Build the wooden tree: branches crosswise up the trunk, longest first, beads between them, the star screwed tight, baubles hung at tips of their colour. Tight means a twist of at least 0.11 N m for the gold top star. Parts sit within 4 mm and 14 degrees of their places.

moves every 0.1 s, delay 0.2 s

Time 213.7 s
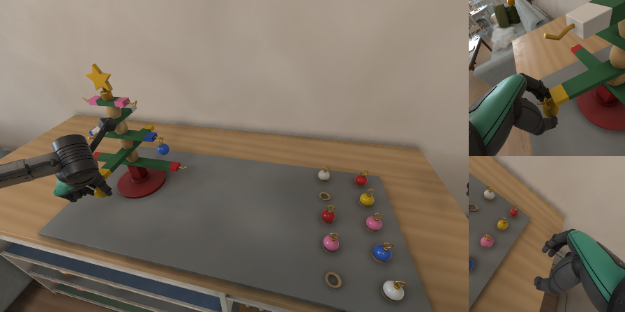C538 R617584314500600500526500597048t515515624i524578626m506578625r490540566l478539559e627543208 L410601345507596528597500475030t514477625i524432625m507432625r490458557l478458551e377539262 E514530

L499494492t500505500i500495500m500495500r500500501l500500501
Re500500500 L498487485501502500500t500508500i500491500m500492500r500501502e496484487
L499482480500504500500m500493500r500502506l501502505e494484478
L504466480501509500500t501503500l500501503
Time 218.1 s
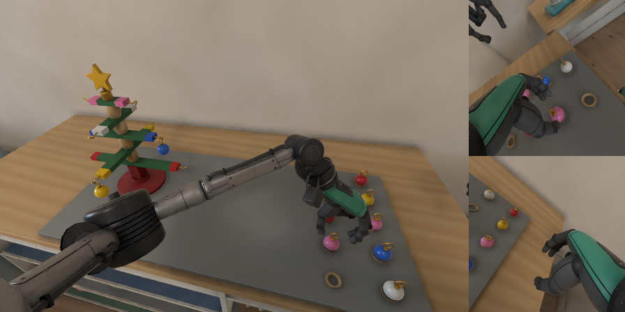C538 R617584314500600500526500597048t515515624i524578626m506578625r490540566l478539559e627543208 L553611318497600491403499524048t515485625i524422625m507421626r490460566l479461559e456573300 E514530

hold
L499504502
L499510504499499500500t500496500i500503500m500503500
L500518504t500494500i500505500m500505500
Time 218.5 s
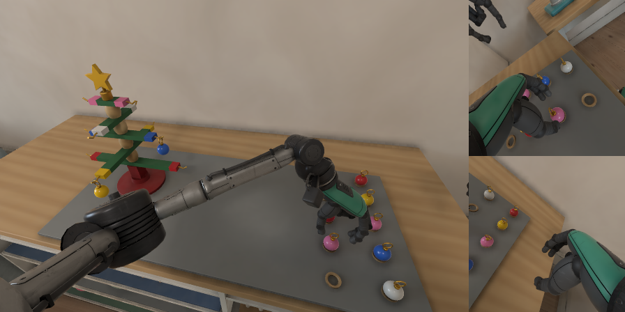C538 R617584314500600500526500597048t515515624i524578626m506578625r490540566l478539559e627543208 L553611318497600491403499524048t515485625i524422625m507421626r490460566l479461559e456573300 E514530

L500523503i500505500m500505500
L500521501t500495500i500505500m500506500
L500514500t500495500i500505500m500506500
L500508500t500494500i500506500m500506500
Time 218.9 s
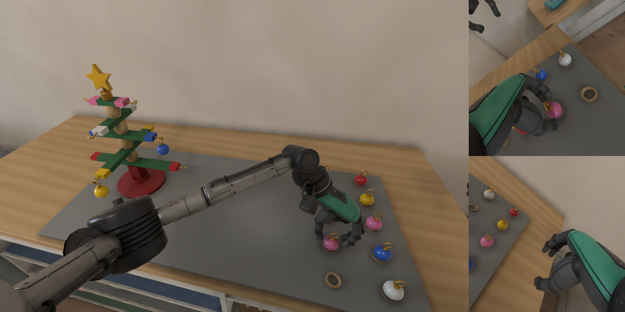C538 R617584314500600500526500597048t515515624i524578626m506578625r490540566l478539559e627543208 L553619320497599490403500523038t515479625i524427625m507427626r490460566l479461559e456575298 E514530

Lt500494500i500506500m500506500
Lt500499500i500503500m500501500
Lt500494498i499502499m500502499
L499500500t500489497i499503499m499503498r500500497l500500498
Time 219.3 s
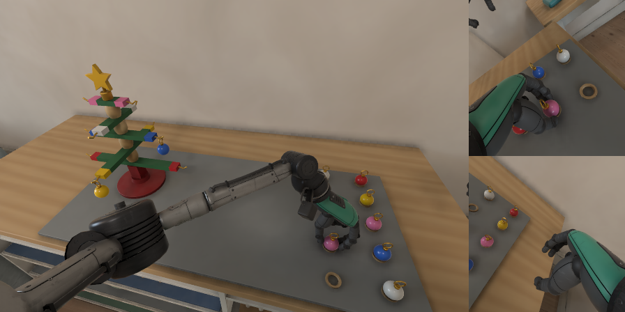C538 R617584314500600500526500597048t515515624i524578626m506578625r490540566l478539559e627543208 L553622320497599490403500523029t515476625i524432626m507433626r490460566l479461559e457577298 E514530

hold
Li499505499m500505499r500500497l501500497
Lt501491498r500500497
Lr500500497l501499498
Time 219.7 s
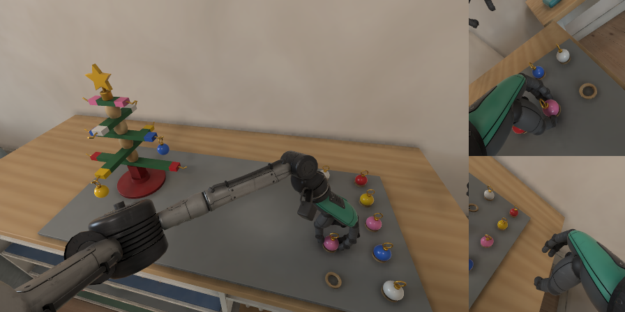C538 R617584314500600500526500597048t515515624i524578626m506578625r490540566l478539559e627543208 L553622320497599490403500523027t515474624i524431626m506432625r490460563l479461558e457577297 E514530

Lm500505498r500500497l500500498
hold
Lr500499497l500500498
L500499500
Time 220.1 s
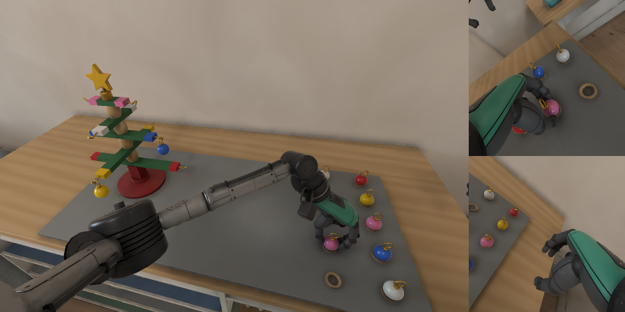C538 R617584314500600500526500597048t515515624i524578626m506578625r490540566l478539559e627543208 L553622320497599490403500523027t515474624i524432626m507433626r490460560l479461555e457577297 E514530

L500493500
L499485500500499499500t500491498r499499499l500499499
L491476501501497499500
L479471502502493500500
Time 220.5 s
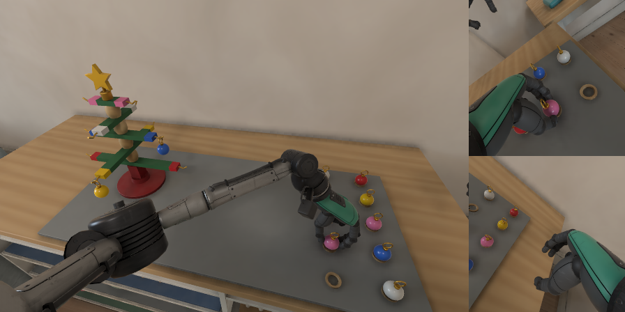C538 R617584314500600500526500597048t515515624i524578626m506578625r490540566l478539559e627543208 L553620320497599490403500523027t515474624i524432626m507433625r490459558l479460553e457576298 E514530

L462473505503488501500
L449478506503484501500e443496500
L441482507503481500500
L439482508504480500500
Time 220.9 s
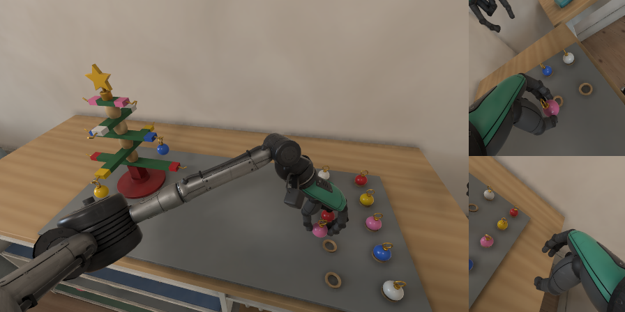C538 R617584314500600500526500597048t515515624i524578626m506578625r490540566l478539559e626543208 L541609322499600494400499510027t515475625i524432626m507433625r490458557l478459552e445575299 E514530

L438482509504479500500
L439481510503479499500
L440479513503479498500
L441478515502479497500
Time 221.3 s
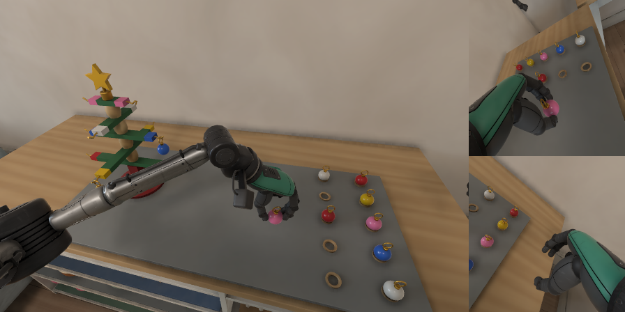C538 R617584314500600500526500597048t515515624i524578626m506578625r490540566l478539559e627543208 L516601325501600500402501479027t515475624i524432626m507433625r490458557l478459552e418572294 E514530

L441478516502478496500
L441479516502478496500
L441480514501479496500e458457464
L441481512500481497500e464449463
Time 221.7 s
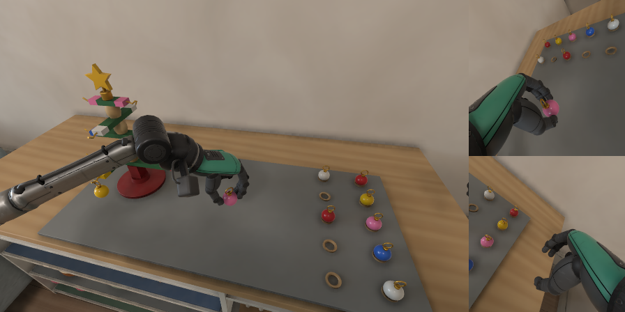C538 R617584314500600500526500597048t515515624i524578626m506578625r490540566l478539559e627543208 L491592331505600505414507449027t515475624i524432626m507433625r490458557l478459552e395563282 E514530

L441484508498483498500
L440488504496485499500
L439489503495486500500
L438489503495487499500
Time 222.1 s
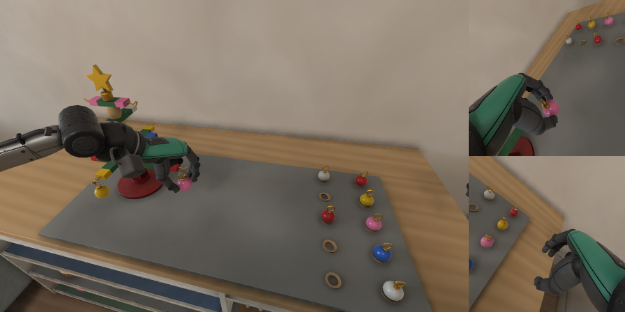C538 R617585315500600500526500597048t515515624i524578626m506578625r490540566l478539559e627543208 L466585336508599506432510428027t515475624i524432626m507433625r490458557l478459552e379543266 E514530

L437490503495487499500e499460463
L437490503495486500500
L438489502494486500500
L439486501494486500500
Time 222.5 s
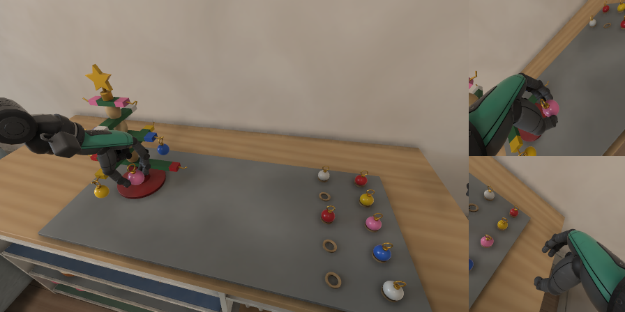C538 R617584314500600500526500597048t515515624i524578626m506578625r490540566l478539559e627543208 L439580337509600501448505415027t515475624i524432626m507433625r490458557l478459552e376520249 E514530

L441480500494487501500
L442475500493488503500
L443471499493489504500
L445470499493489504500
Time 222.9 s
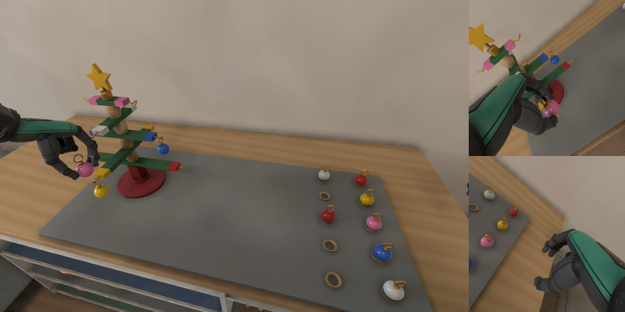C538 R617584314500600500526500597048t515515624i524578626m506578625r490540566l478539559e627543208 L413573337509599494466498406027t515475625i524432626m507433625r490458557l478459552e377513238 E514530

L451471504494490503500
L459476512495491503500
L476485528
L492493541501499501500
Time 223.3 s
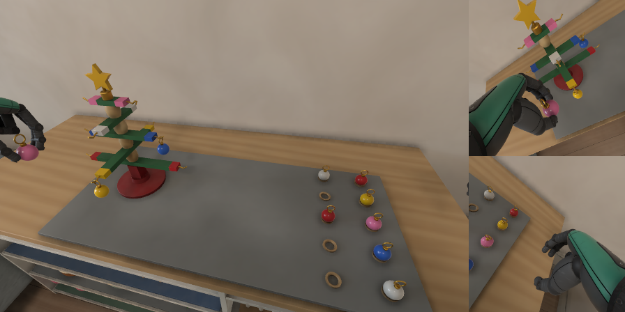C538 R617584314500600500526500597048t515515624i524578626m506578625r490540566l478539559e627543208 L391561337507599487481488403027t515475624i524432626m507433625r490458557l478459552e378511236 E514530

L501500538502501500500
L504501527502501500500e500519526
L505501520502502500500e500522522
L505500519503502500500t499491498i500505499r500499499l500499499e500539525
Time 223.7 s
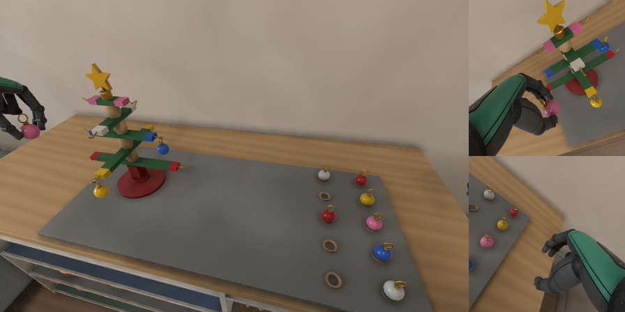C538 R617584314500600500526500597048t515515624i524578626m506578625r490540566l478539559e627543207 L387558351506599487483488402027t515475624i524432626m507433625r490458557l478459552e377519250 E514530

L504501520e507560534
L503503521502501499500e513556536
L504506528502501499500e523547543
L510501541503503499500e533530551
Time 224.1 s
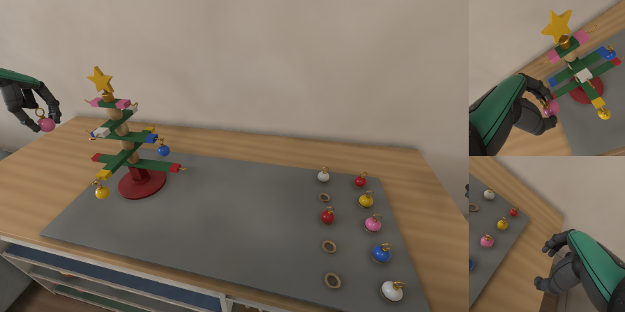C538 R617585315500600500526500597048t515515624i524578626m506578625r490540566l478539559e627543208 L389559361507599490481491402027t514475624i524432626m507433625r490458556l478458551e378536263 E514530

L515500548504504499500e537512551
L516501548505504500500
L516503542504503501500
L513502527503501501500
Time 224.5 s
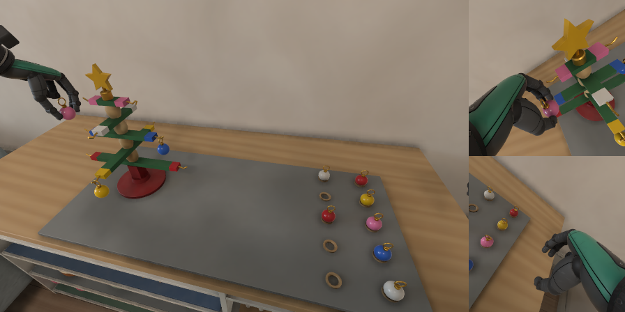C538 R617584314500600500526500597048t515515624i524578626m506578625r490540566l478539559e627543207 L392559377509599494477496403027t514475624i524432625m507433625r490458556l478458551e390549282 E514530

L509501512
L503501504502500501500t501491499
L501500501
hold
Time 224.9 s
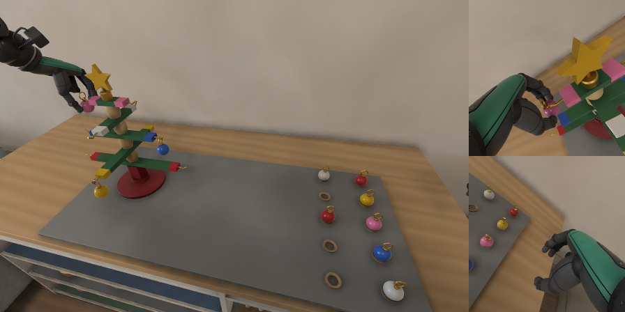C538 R617585314500600500526500597048t515515624i524578626m506578625r490540566l478539559e627543208 L397561387509600497475499403027t514475624i524432625m507433625r490458556l478458551e399547292 E514530

hold
L497500498500499500500
L494499496500498500500t502490498m499504499
L493499496500498500500
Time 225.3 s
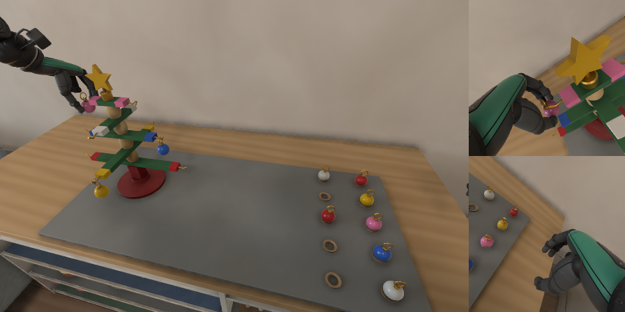C538 R617585314500600500526500597048t515515624i524578626m506578625r490540566l478539559e627543208 L397561388508600497475500403027t514475625i524433625m507433625r490458556l478458551e399547292 E514530

L494500496500498500500
L496500498
hold
hold
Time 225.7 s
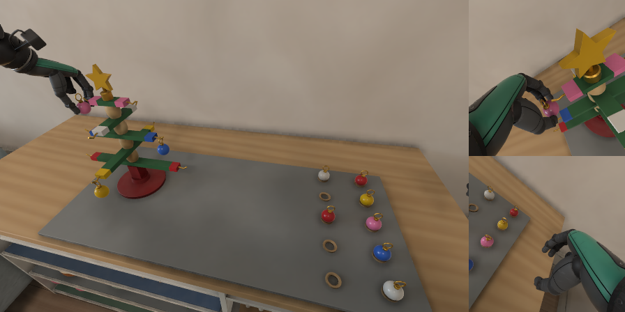C538 R617584314500600500526500597048t515515624i524578626m506578625r490540566l478539559e627543208 L394561386508600497478499403027t515475625i524432625m506433625r490458556l478458551e397548290 E514530

hold
L504500498
L507501497
L510502497
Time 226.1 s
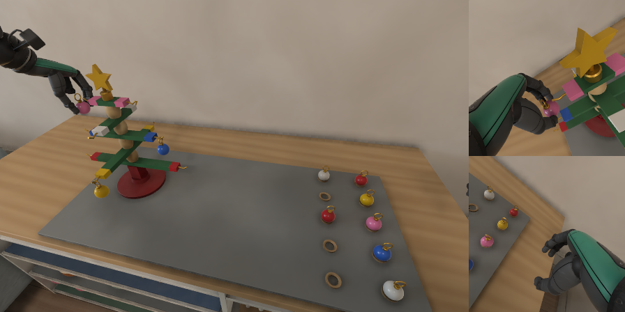C538 R617584314500600500526500597048t515515624i524578626m506578625r490540566l478539559e627543208 L394561386508600498478499403027t515475625i524432625m506433625r490458556l478458551e397547290 E514530

L512503497500500499500
L512505497
L509506497
L506506498
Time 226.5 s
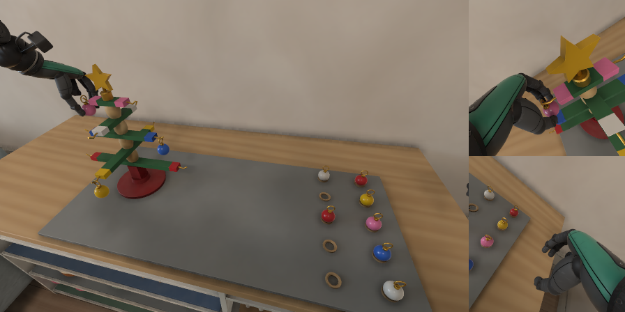C538 R617584314500600500526500597048t515515624i524578626m506578625r490540566l478539559e627543208 L399562385509600498478500403027t515475625i524432625m506433625r490458556l478458551e396550289 E514530

L503505499
L501503500
hold
hold
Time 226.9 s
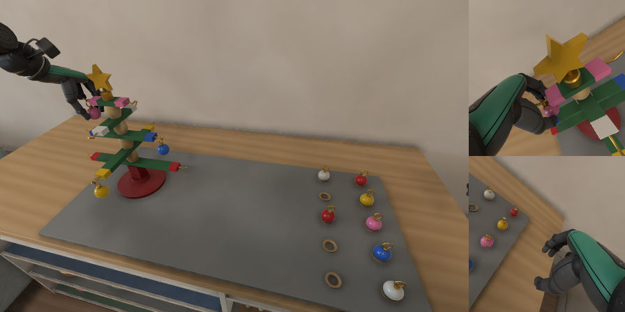C538 R617584314500600500526500597048t515515624i524578626m506578625r490540566l478539559e627543208 L401564384509600498478500403027t515475625i524432625m506433625r490458556l478458551e395552287 E514530

Lt500493498i499503499m500503499
L500500499500500501500t500498500i500501500m500501500
Lt500501500i500499500m500499500
L499500500500500500500t500501500i500499500
L496497501t500502500i500498500m500498500
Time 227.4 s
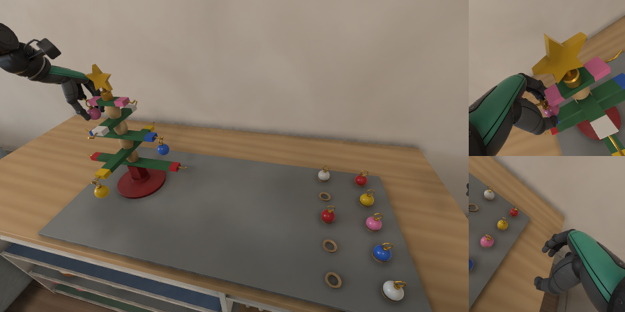C538 R617584314500600500526500597048t515515624i524578626m506578625r490540566l478539559e627543208 L401564384508600498478500403029t515476625i524432626m506433626r490458556l478458551e395552287 E514530

L491493502t500502500i500497500m500497500
L484487501t500505500i500495500m500494500r500501501l500501501
L481479498t500509500i500491500m500491500r500501504l500502504
L484469486502498502500t500507499i500494500l500501503
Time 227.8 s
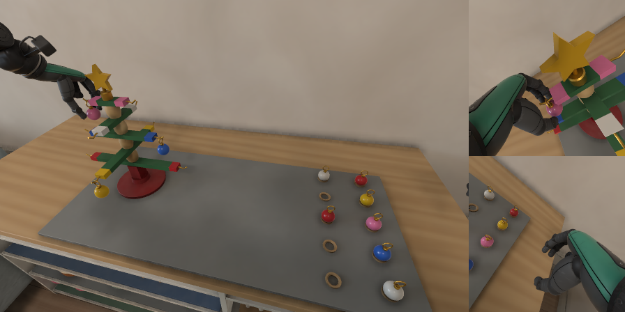C538 R617584314500600500526500597048t515515624i524578626m506578625r490540566l478539559e627543208 L398563385509600497477499403034t515478625i524429626m506430626r490458556l478458551e396551288 E514530

L490461474504496503500t500503499r500501507l501502503
L495454464505496504500r500501505l501502503
L500452460505496504500r500501504l501501503
L508460461504497504500r500500502e479489473
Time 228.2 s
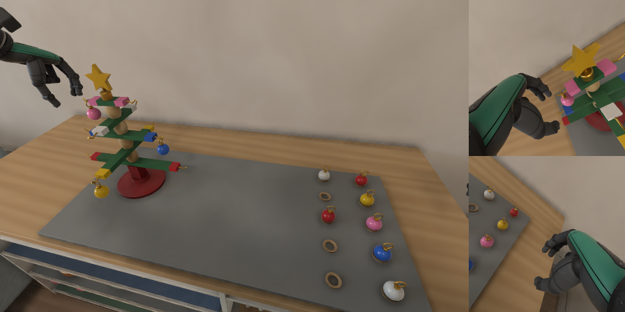C538 R617584314500600500526500597048t515515624i524578626m506578625r490540566l478539559e627543208 L392549377506600502481503402048t515485624i524422626m506422626r490460563l478461556e392547285 E514530

L518472466504500503500l501500501
L534492474504504501500l500500501
L548511481503508499500
L556521485503510499500l500499501e494512485
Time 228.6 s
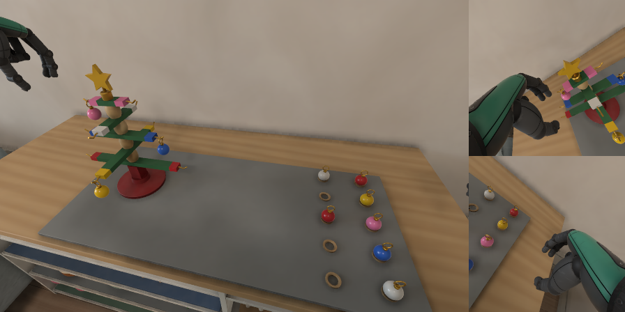C538 R617584314500600500526500597048t515515624i524578626m506578625r490540566l478539559e627543208 L397534363500600510483509402048t515485624i524422626m506421626r490460566l479462558e383543274 E514530

L559524486503511499500
L560526487503511498500
L560526487503510498500
L559526487503510498500
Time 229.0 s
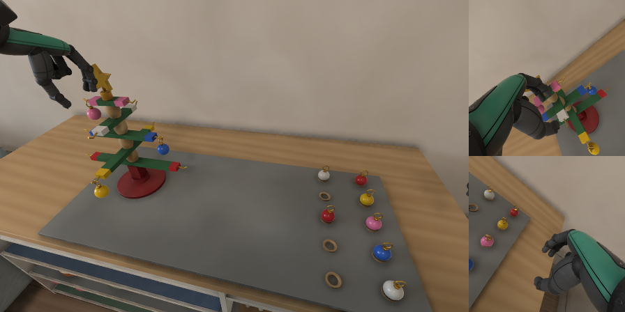C538 R617584314500600500526500597048t515515624i524578626m506578625r490540566l478539559e627543208 L421543356501599514469514406048t515485624i524422626m506421626r490460566l479461559e380547267 E514530

L558526487504510498500
L558526487504511498500
L559525487503511498500
L558524486503513498500
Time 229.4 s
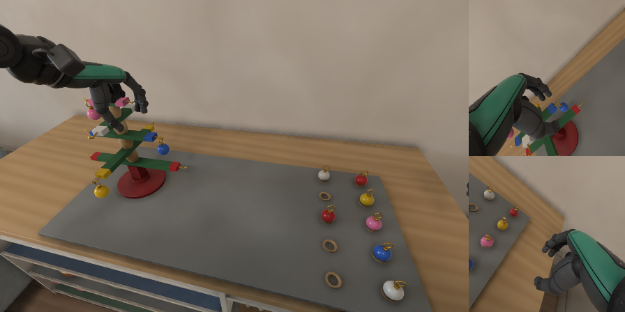C538 R617584314500600500526500597048t515515624i524578626m506578625r490540566l478539559e627543208 L447554351506598519456520412048t515485624i524422626m506421626r490460566l479461559e383556269 E514530

L558523485502515497500
L557522483501518496500
L556521482500520495500
L556521482499521494500
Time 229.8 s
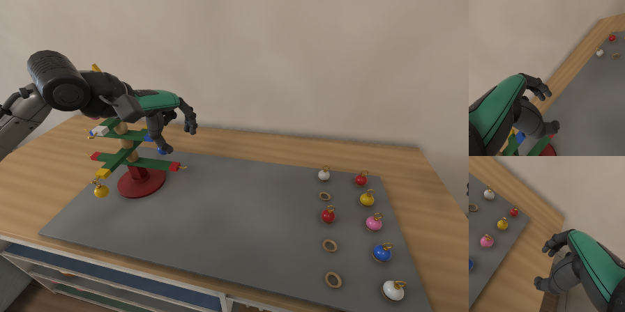C538 R617584314500600500526500597048t515515624i524578626m506578625r490540566l478539559e627543208 L472564345513597520440524424048t515485624i524422626m506421626r490460566l479461559e389563274 E514530

L556521482499522494500
L556522482499522494500
L556522483499521495500
L556523484499519496500
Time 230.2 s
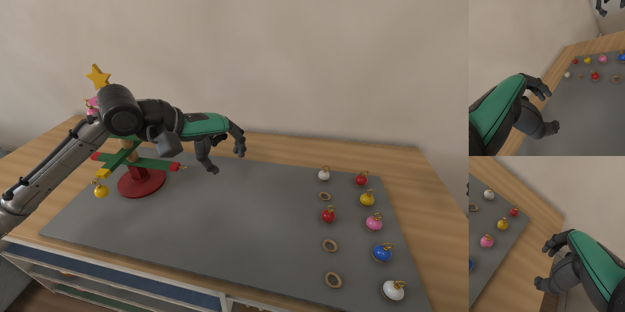C538 R617584314500600500526500597048t515515624i524578626m506578625r490540566l478539559e627543208 L497574336526596513421528446048t515485624i524422626m506421626r490460566l479461559e399573280 E514530

L557523486498517497500
L557526489497512500500
L557528493496507504500
L557529495496504506500
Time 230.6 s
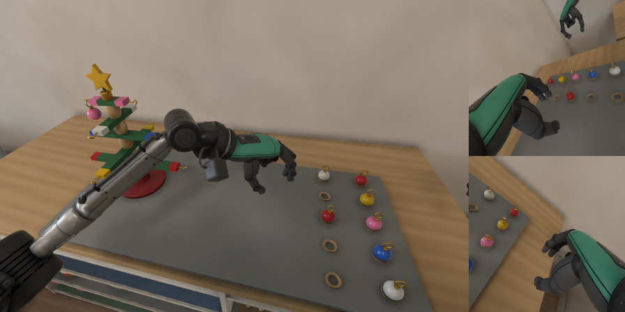C538 R617584314500600500526500597048t515515624i524578626m506578625r490540566l478539559e627543208 L521583330532595502411531468048t515485624i524422626m506421626r490460566l479461559e415581286 E514530

L558529495496503507500
L557528491496503508500
L557526485497504509500
L557522479499505510500
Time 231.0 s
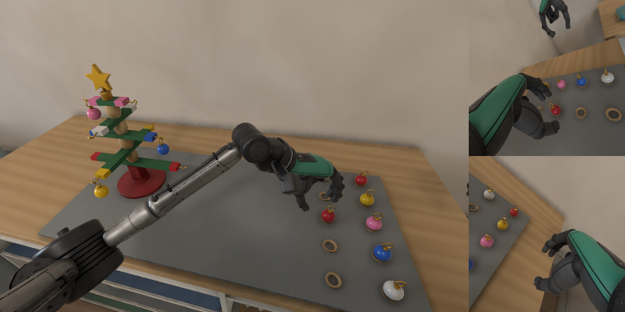C538 R617584314500600500526500597048t515515624i524578626m506578625r490540566l478539559e627543208 L545596327523597494406520472048t515485624i524422626m506421626r490460566l479461559e437584292 E514530

L556519474500506510500
L551519474500505509500
L544520477501505508500e543481498
L529517485501503505500e526481503
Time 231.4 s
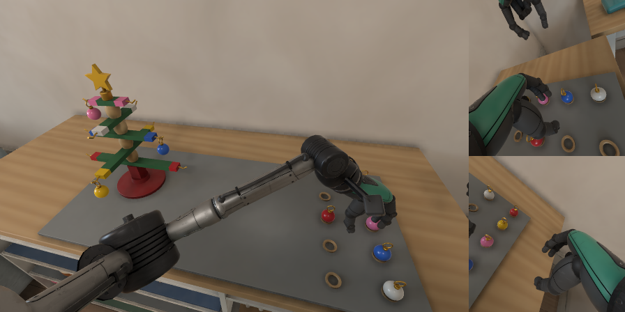C538 R617584314500600500526500597048t515515624i524578626m506578625r490540566l478539559e627543208 L569605317508599490402506480048t515485624i524422626m506421626r490460566l479461559e461580294 E514530

L514513494500501502500e511486504
L504508499
hold
hold
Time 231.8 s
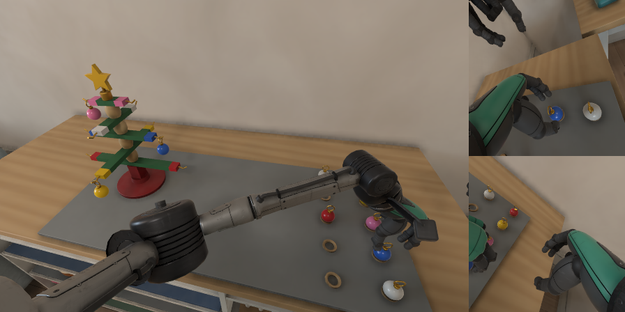C538 R617584314500600500526500597048t515515624i524578626m506578625r490540566l478539559e627543208 L579612311501600490401499484048t515485624i524422626m506421626r490460566l479461559e474573294 E514530

hold
L500504503
L500510505500499501500t500497500i500503500m500503500e500497502
L500517505t500495500i500506500m500506500e500495504
L500521504e499496503
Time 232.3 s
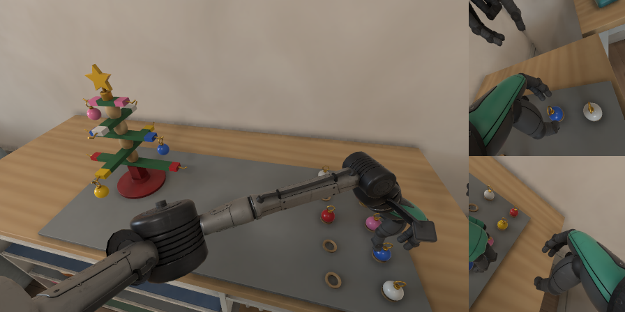C538 R617584314500600500526500597048t515515624i524578626m506578625r490540566l478539559e627543208 L580613312501600490401500484048t515485624i524422626m506421626r490460566l479461559e474573294 E514530

L500520503t500496500i500506500m500506500e499498501
L500514501t500496500i500506500m500506500e499499500
L500507500t500496500i500506500m500506500e499500500
Lt500496500i500506500m500506500e499500500
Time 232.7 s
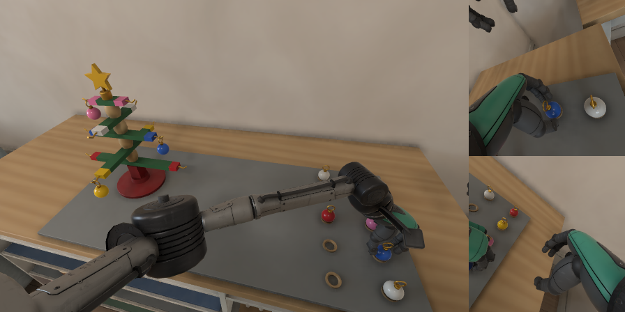C538 R617584314500600500526500597048t515515624i524578626m506578625r490540566l478539559e627543208 L580621314500600490401498483037t515480624i524429626m506428626r490460566l479461559e474571295 E514530

Lt500501500i500501500m501506500
Lm501503500
Lt500495499i499504499m500502499
Lt500491499i499506499m499503498r500500497l500500498
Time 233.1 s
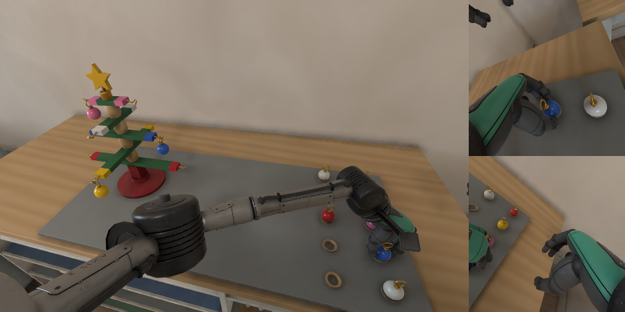C538 R617584314500600500526500597048t515515624i524578626m506578625r490540566l478539559e627543208 L580622314500600490401499483029t515478625i524433626m506435626r490460566l479461559e474571295 E514530

Lt500493499i499505499
Lr500500497l501500497
Lr500500497
Ll501499498
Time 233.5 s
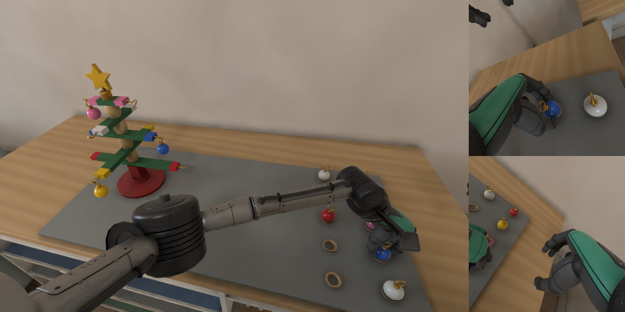C538 R617584314500600500526500597048t515515624i524578626m506578625r490540566l478539559e627543208 L580622314500600490401499483027t515477624i524434626m506436625r490460564l478461558e474571295 E514530

hold
Lr500499498l500499498
L500499500
L500493500e498493504
L498486500e495488508
L491477500500497499500e487492510
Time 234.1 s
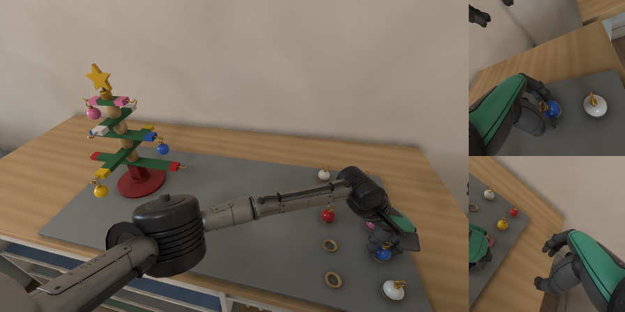C538 R617584314500600500526500597048t515515624i524578626m506578625r490540566l478539559e627543208 L580622314500600490401499483027t515477624i524435626m506436625r490459560l479459554e474571295 E514530

L482471501500494499500
L466471503499490498500
L452475504497487498500t500492499i500505499r500499499
L443479504497485498500t500491498l500500499
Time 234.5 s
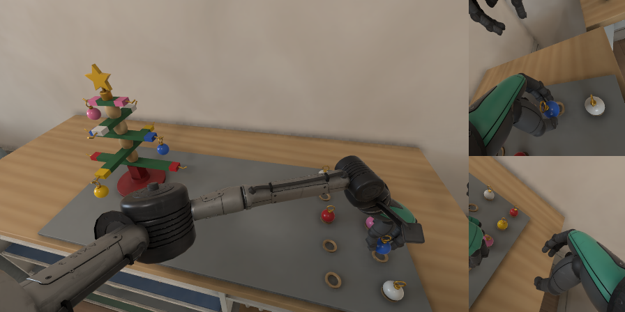C538 R617584314500600500526500597048t515515624i524578626m506578625r490540566l478539559e627543208 L576614314502600490402500479027t515477624i524435626m506436625r490459559l479459554e469568299 E514530

L441480504497483498500r500499498l500499499
L440481504496483498500t501491498l500499499
L440481504496484498500l500499499
L440481505496485498500e443491491
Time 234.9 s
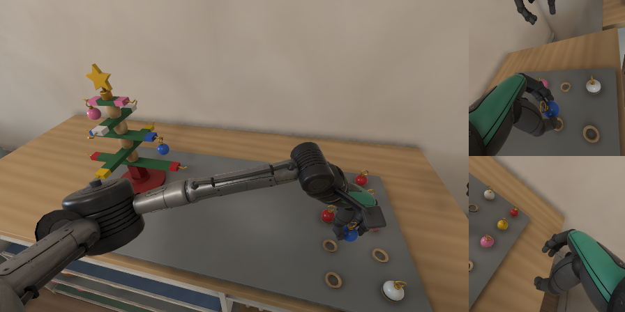C538 R617584314500600500526500597048t515515624i524578626m506578625r490540566l478539559e627543208 L554604315508599489410503457027t514477624i524435626m506436625r490458558l479459553e445569302 E514530

L441481508496485499500
L441480510496486500500
L441480510496487500500
L440479511496488500500
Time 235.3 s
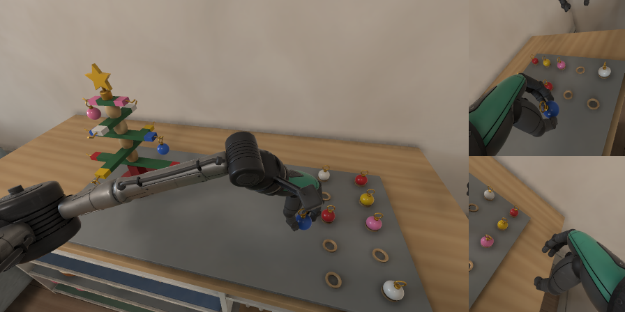C538 R617584314500600500526500597048t515515624i524578626m506578625r490540566l478539559e627543208 L529596318515598487422503437027t514477624i524435626m506436625r490458557l478458552e420567298 E514530

L440480511495488500500
L441480511495488500500i499506498r499499499
L441480511496488500500
L439481511497489500500
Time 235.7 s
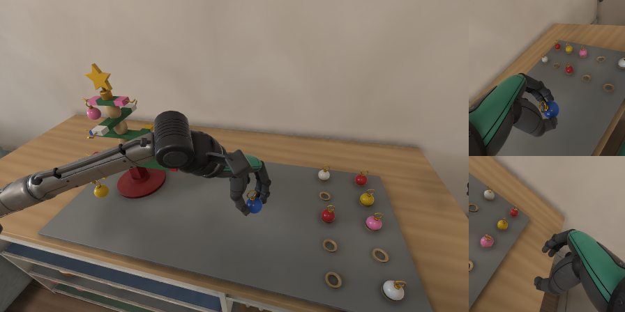C538 R617584314500600500526500597048t515515624i524578626m506578625r490540566l478539559e627543208 L503587322518597485436500424027t514477624i524435626m506436625r490458557l478458552e398558288 E514530

L438483510497491499500
L438483509497492498500
L439483508497492498500
L439483508497492498500e486461453
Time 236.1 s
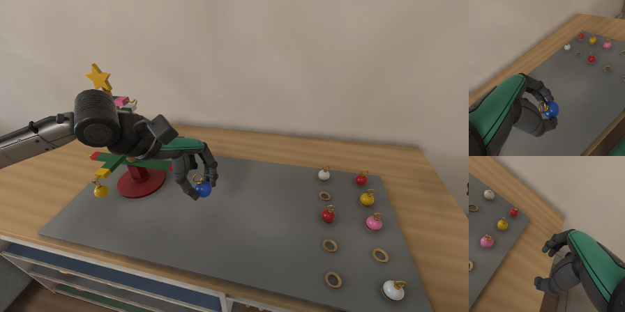C538 R617584314500600500526500597048t515515624i524578626m506578625r490540566l478539559e627543208 L478579326522596483449497414027t514477624i524435625m506436625r490457557l478458552e382544271 E514530

L438484509497492498500t502491499m501502500e492470458
L438484510497492498500
L439485511497492498500
L439487514496491496500
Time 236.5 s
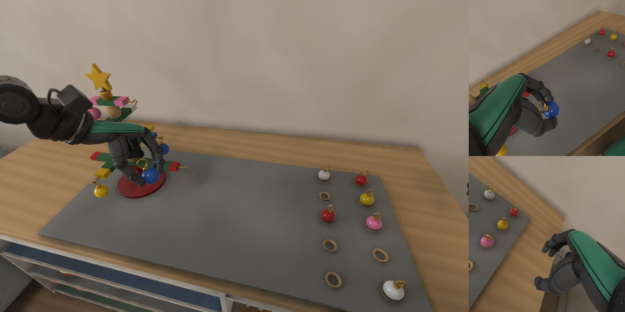C538 R617584314500600500526500597048t515515624i524578626m506578625r490540566l478539559e627543208 L452572330527595483459495409027t514477624i524435625m506436625r490457557l478458552e375527250 E514530

L440487517495490494500
L441488520494489493500
L441489521494488493500
L441489521494488492500
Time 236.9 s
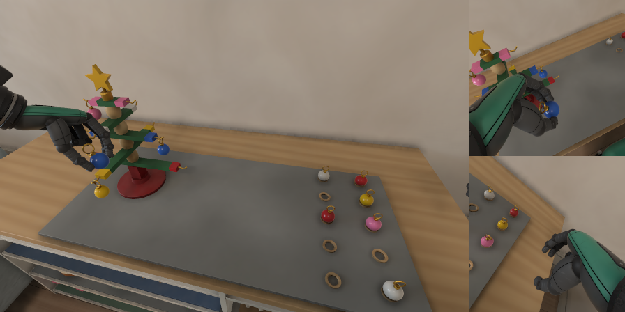C538 R617585315500600500526500597048t515515624i524578626m506578625r490540566l478539559e627543208 L426566335536591482472492404027t515477625i524435625m507436626r490457557l478458552e374523242 E514530

L441489521494488492500
L443490522494489493500
L447493524495489496500
L459502530498490502500
